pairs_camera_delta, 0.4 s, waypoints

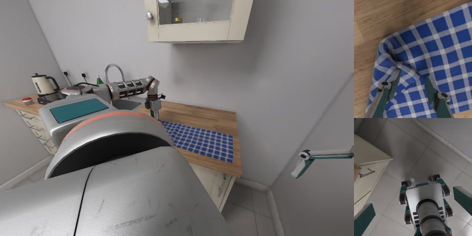R 316 173 220, 0 86 51, 41 47 -78, 144. L -148 35 811, 0 86 51, 61 41 -68, 51. Camera 1393, 0 -86 -51

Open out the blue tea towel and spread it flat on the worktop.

R: position x=+0 y=+0 z=+0 grip=+1 | L: position x=-6 y=+10 z=+11 rotation rx=+0.2 ry=+0.4 rz=+0.2 grip=-24
